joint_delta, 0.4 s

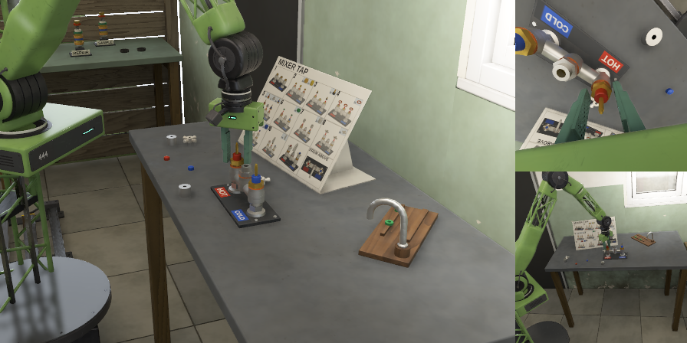R joints 9 34 114 0 32 80, 762 -114 76, 0 0 -100, -100 -2 0, 38. Torso joints 563. Base. Camera 1260 -1302 616, -32 86 -40, 93 35 0

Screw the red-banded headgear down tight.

R499501498496505123500 B500500500
